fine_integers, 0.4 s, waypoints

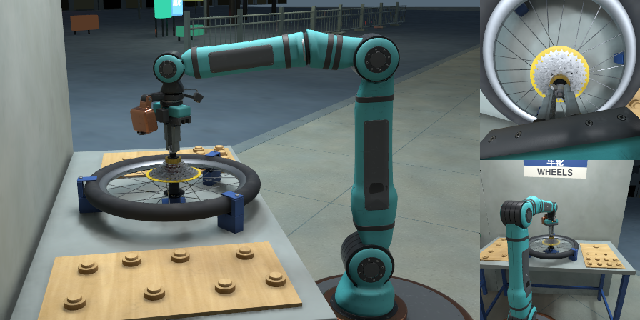R 601 -184 180, 0 0 -100, -49 87 0, 17. Camera 884 1358 601, -29 -92 -28, -95 30 0
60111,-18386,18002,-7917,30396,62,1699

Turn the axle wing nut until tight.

60040,-18327,17996,7957,30410,61,898
